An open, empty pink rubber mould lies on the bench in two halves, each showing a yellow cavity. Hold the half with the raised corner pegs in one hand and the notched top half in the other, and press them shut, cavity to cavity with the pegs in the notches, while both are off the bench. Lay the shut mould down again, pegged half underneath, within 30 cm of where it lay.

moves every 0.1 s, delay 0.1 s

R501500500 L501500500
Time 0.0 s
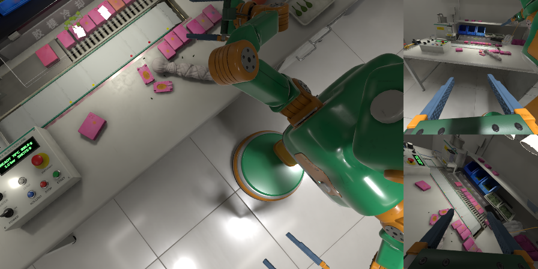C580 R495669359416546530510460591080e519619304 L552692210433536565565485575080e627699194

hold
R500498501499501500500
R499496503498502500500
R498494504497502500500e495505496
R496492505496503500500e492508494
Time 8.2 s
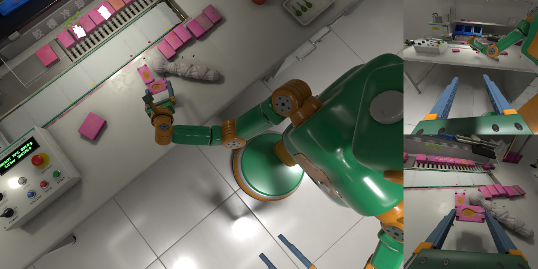C580 R463730330475553581587476542069e530704285 L547692211439535571570484569058e619698192

R491482472525466482500 L484500506502506499500
R492481471526466483500 L483500506502506499500
R493481469528467484500 L482500505502505499500
R495482467530468485500 L481500504502504498500
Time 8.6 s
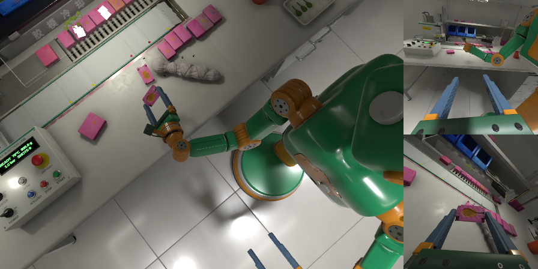C580 R460722318446533577550438561069e542710287 L540693213447533578577480561058e609696190

R496483465531469487500 L481500504502503498500
R497482463532470489500e521507522 L481501504502501498500
R499482462534470490500 L480501503502500497500
R501483460535471492500 L480500502502499496500
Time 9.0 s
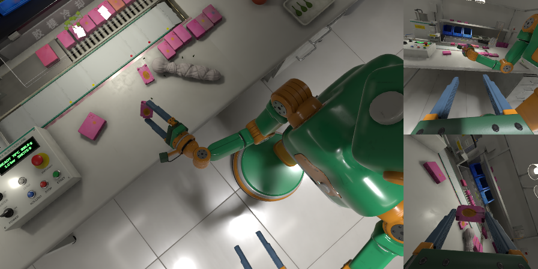C580 R459714301417512554509406534069e552713295 L531693215453532582579474556058e599692190

R503484458536471495500 L480500502502498496500
R505484456537472498500 L480500502502497495500
R508485454537473500500 L479500501502495494500
R511486452537473503500 L479500500502494494500
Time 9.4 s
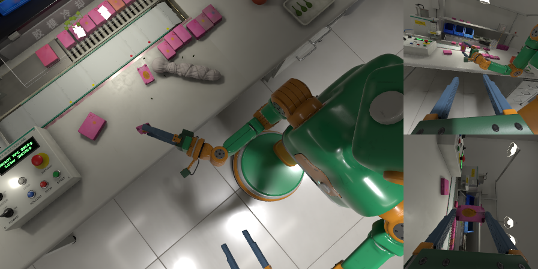C580 R460709285403497525500400490069e556713306 L523693216453533582576468556058e592689191

R514487451538473505500 L478500499503492494500
R518487450537473509500 L478500499503491494500
R521488448536474512500e487491529 L478500499503490493500
R525490447535474515500 L479500499503490493500
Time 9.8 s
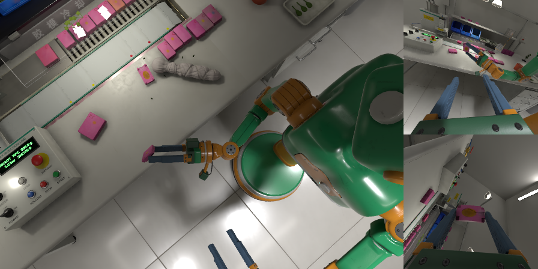C580 R467703265403485482522420445069e554710318 L514693215449534579567458562058e587686192

R527492448533475516500 L480500499503490494500
R525494457527479515500 L485501500502492495500
R522496467520483513500 L490500500502494497500
R520497472516486511500 L493500500501495498500
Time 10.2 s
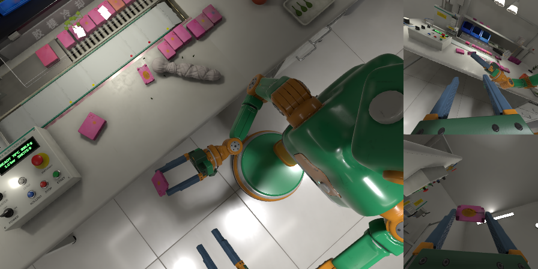C580 R477701246418481447556455430069e548707324 L506694215443536574555450567058e584684193

R519497473515487511500 L494501501501496498500
R520498474514487512500 L494501501501496498500
R520498475513487513500 L495501501501497498500
R521499475512487513500 L496501502501497498500
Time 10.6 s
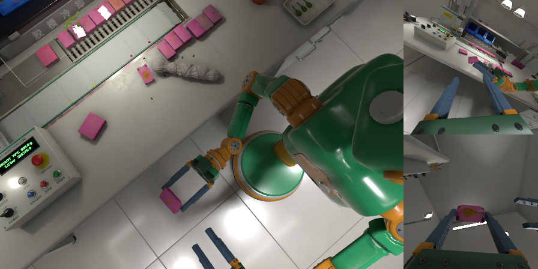C580 R485700235432481429574480435069e544705325 L503694216440537571550448569058e583684194

R521499475512487512500 L496501502501497499500
R522499475513487513500 L495500502501497499500
R521499476512487512500 L495500501501497499500
R514500484508491508500 L498500501500498499500
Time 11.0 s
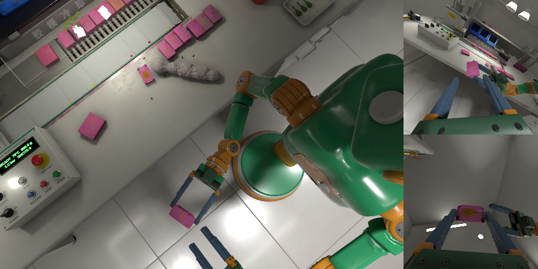C580 R494699224452484414586507450069e540705324 L500695216438537569546445570058e582684195

R507500493
L501500500
hold
R502500500500500501500
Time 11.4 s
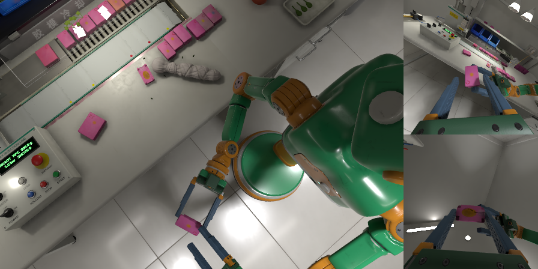C580 R496699222455486412588511454069e539705323 L499695216438538569545445571058e582684195

hold
hold
hold
hold
L503499501
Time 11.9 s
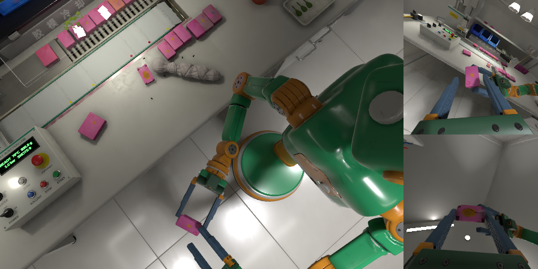C580 R496700222455485412588512454069e539705323 L499695216438538569545445571058e582684195

hold
hold
L502500500
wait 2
L499502505
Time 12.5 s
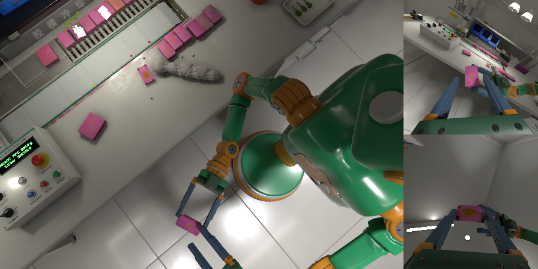C580 R496700222455485412588512454069e539705323 L500695216438538569545445571058e582685195

L496504510500501500500
R501499501 L492506514
L490506515
L492505512
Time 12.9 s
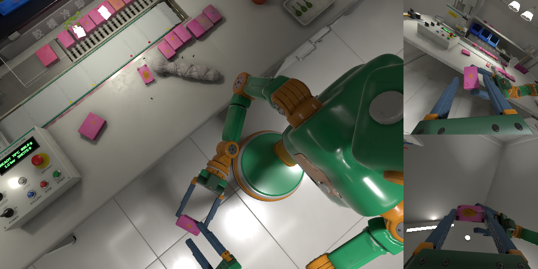C580 R496699222455486412588512454069e539705324 L497697220439538569546445570058e580685198

L495503507
hold
L501500501
hold
